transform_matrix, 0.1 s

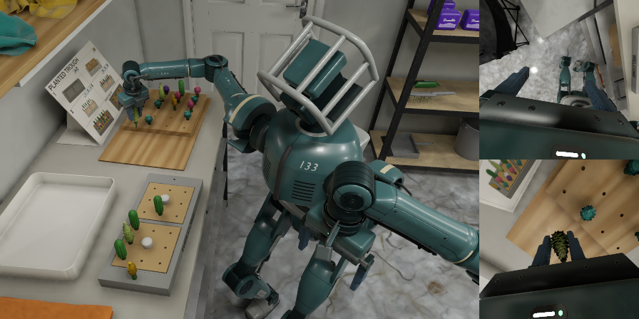R 167 -724 127, 0 -18 -98, -100 -4 1, 31. L 319 259 352, 0 0 -100, 0 -100 0, 110. Base. Camera 727 416 960, -54 -53 -66, -71 70 2
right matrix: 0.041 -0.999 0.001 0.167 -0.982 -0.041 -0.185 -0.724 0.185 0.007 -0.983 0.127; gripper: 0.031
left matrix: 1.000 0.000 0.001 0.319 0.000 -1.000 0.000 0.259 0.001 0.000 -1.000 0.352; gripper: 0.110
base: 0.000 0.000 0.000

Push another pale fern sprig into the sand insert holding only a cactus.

right matrix: 0.110 -0.994 0.018 0.197 -0.978 -0.111 -0.176 -0.675 0.177 0.001 -0.984 0.126; gripper: 0.000
left matrix: 1.000 0.000 0.001 0.320 0.000 -1.000 0.000 0.259 0.001 0.000 -1.000 0.352
